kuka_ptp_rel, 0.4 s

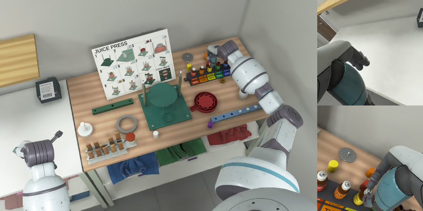R joints -18 57 45 78 43 -63 24, 358 -979 104, 1 0 -100, 57 -82 1, 3, tips 22 42 153, 24 75 155, 9 55 79. L joints 69 13 -48 86 27 -94 45, 808 -34 291, 0 0 -100, -100 0 0, 119, tips 21 14 152, 30 -130 154, 6 -130 154. Torso joints 568. Base. Camera 157 163 1406, 23 -48 -84, -91 -41 -1

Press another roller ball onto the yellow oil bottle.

R: PTP_REL {A1 0.16, A2 -0.11, A3 -0.32, A4 -0.22, A5 -0.09, A6 0.31, A7 0.00}
R: GRIP(0.0)
R: SET_thumb({thumb_x 3.4, thumb_y 19.7, thumb_z -8.9})
R: SET_index({index_x 4.1, index_y -20.3, index_z -10.7})
R: SET_middle({middle_x 0.0, middle_y -0.1, middle_z 1.0})
